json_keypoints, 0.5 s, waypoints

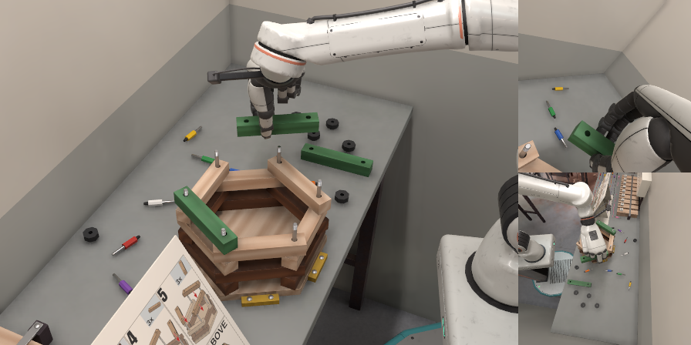R 567 -161 197, -3 -6 -100, 24 -97 5, 23, tips 22 44 176, 34 89 178, 9 88 178, -14 59 80, -31 59 73. Base. Camera 424 879 969, 11 -75 -65, -99 -15 0
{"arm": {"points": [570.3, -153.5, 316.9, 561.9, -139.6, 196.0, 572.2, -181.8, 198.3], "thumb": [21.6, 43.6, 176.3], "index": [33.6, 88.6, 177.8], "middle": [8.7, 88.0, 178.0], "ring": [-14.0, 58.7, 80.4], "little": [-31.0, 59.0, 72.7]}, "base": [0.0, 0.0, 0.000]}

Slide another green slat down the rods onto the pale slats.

{"arm": {"points": [621.5, -93.2, 319.7, 615.4, -85.6, 199.2, 622.5, -113.4, 200.5], "thumb": [25.3, 82.0, 161.6], "index": [30.3, 69.6, 171.7], "middle": [8.2, 68.3, 169.0], "ring": [-14.8, 60.2, 79.1], "little": [-30.8, 59.6, 72.2]}, "base": [-0.1, 0.1, 0.000]}
